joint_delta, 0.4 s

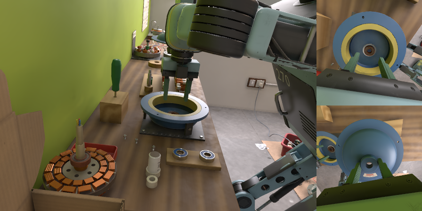R joints 152 60 -99 111 -68 102 43, 440 -306 273, 0 0 -100, 16 -99 -1, 49. L joints 128 8 -100 98 -83 80 7, 440 -33 96, 1 -1 -100, -99 -14 -1, 56. Torso joints 375. Base. Camera 484 689 387, 1 -91 -42, -99 -5 9

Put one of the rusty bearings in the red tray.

R502499501499502502500490 L476494460495471459502500
